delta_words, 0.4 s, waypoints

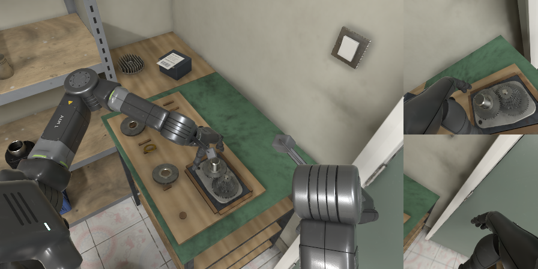R 245 495 227, 0 100 0, 89 0 45, 96, tips 15 -12 123, 21 106 124, 4 106 125, -13 107 122, -28 104 102. L 33 713 522, -1 100 -3, -71 -2 -70, 96, tips 15 10 124, 24 -103 125, 6 -104 125, -10 -41 63, -22 -40 57. Base. Camera 842, 1 76 65, 100 -2 0

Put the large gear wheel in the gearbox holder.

R left 1 away 1 tipaway 0 L left 85 down 12 away 4 tipnear 2 cw 5t500499500i500500500m501500500r500500503l500500501 B500501500
